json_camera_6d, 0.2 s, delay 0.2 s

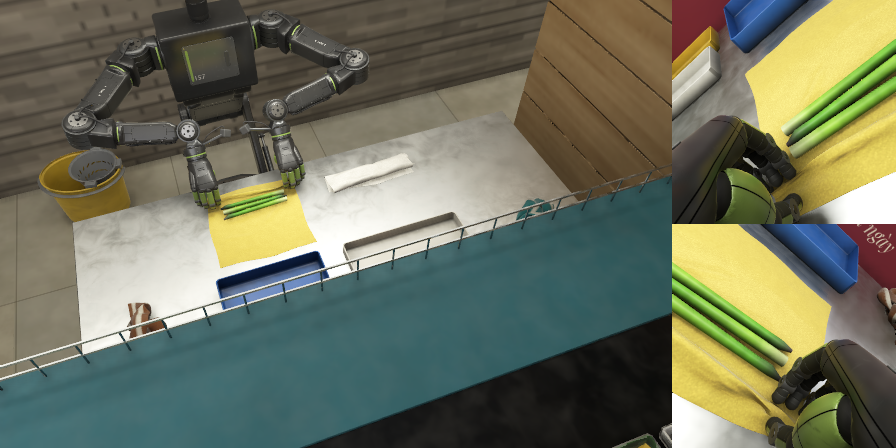R -370 -75 1748, 4 65 76, 34 71 -62, 14, tips 16 35 122, 21 63 124, 4 65 124, -13 62 122, -28 64 109. L -156 -134 1791, 2 65 76, -34 -71 62, 14, tips 15 -35 123, 21 -63 124, 4 -65 124, -12 -62 122, -28 -64 109. Base. Camera 2164, -2 -64 -77
{"right": {"position": [-0.370, -0.075, 1.748], "rotation": [0.940, -0.282, 0.191, 0.339, 0.709, -0.618], "gripper": 0.014, "thumb": [0.016, 0.035, 0.122], "index": [0.021, 0.063, 0.124], "middle": [0.004, 0.065, 0.124], "ring": [-0.013, 0.062, 0.122], "little": [-0.028, 0.064, 0.109]}, "left": {"position": [-0.156, -0.134, 1.791], "rotation": [-0.941, 0.272, -0.204, -0.339, -0.711, 0.616], "gripper": 0.014, "thumb": [0.015, -0.035, 0.123], "index": [0.021, -0.063, 0.124], "middle": [0.004, -0.065, 0.124], "ring": [-0.012, -0.062, 0.122], "little": [-0.028, -0.064, 0.109]}, "base": [0.000, 0.000, 0.000]}

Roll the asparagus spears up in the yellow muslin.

{"right": {"position": [-0.371, -0.072, 1.753], "rotation": [0.940, -0.281, 0.193, 0.339, 0.714, -0.613], "gripper": 0.030, "thumb": [0.015, 0.023, 0.125], "index": [0.021, 0.069, 0.126], "middle": [0.004, 0.069, 0.125], "ring": [-0.013, 0.068, 0.122], "little": [-0.028, 0.070, 0.109]}, "left": {"position": [-0.156, -0.132, 1.795], "rotation": [-0.941, 0.272, -0.202, -0.338, -0.718, 0.608], "gripper": 0.030, "thumb": [0.015, -0.023, 0.125], "index": [0.021, -0.069, 0.126], "middle": [0.004, -0.068, 0.125], "ring": [-0.012, -0.068, 0.122], "little": [-0.028, -0.070, 0.109]}, "base": [0.000, 0.000, 0.000]}
